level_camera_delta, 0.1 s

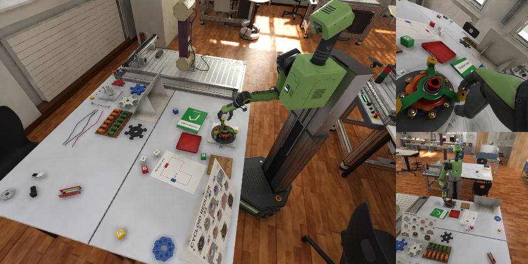R 229 975 1020, -2 100 0, -100 -2 8, 38, tips 15 25 124, 26 77 126, 7 80 128, -10 41 63. Base. Camera 1789, 2 74 67, 100 -3 0

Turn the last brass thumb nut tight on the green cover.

R503503521500508499490t500500500i498493499m499487497r500500502
